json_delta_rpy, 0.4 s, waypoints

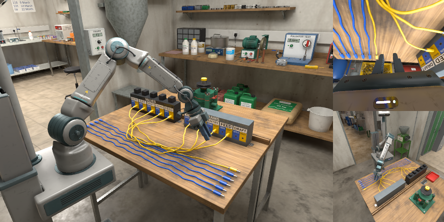R 573 -295 111, 19 -45 -87, 92 39 0, 22. Base. Camera -186 -860 664, 61 68 -41, 73 -68 -4

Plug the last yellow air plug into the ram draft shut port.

{"arm": {"position": {"x": -11.8, "y": -148.4, "z": -59.0}, "rotation": {"roll": -0.4, "pitch": 0.0, "yaw": -13.9}}}
